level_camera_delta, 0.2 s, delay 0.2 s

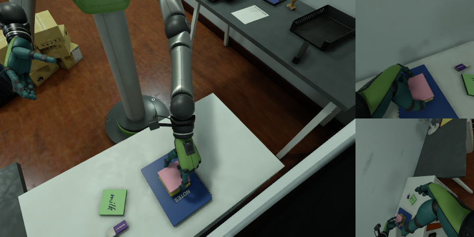R -379 425 419, 84 21 -50, -54 40 -74, 96, tips 15 -12 123, 21 106 124, 4 106 125, -13 107 122, -28 104 102. L -8 652 221, -35 90 -24, -54 1 84, 48, tips 16 -4 124, 15 -90 125, 6 -45 63, -10 -42 56, -22 -42 51. Camera 714, 1 83 56, 100 -1 0

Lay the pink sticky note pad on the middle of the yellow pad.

R500500500 L502514497501499499485t500481499i501518499m500500500r500500500l500500500
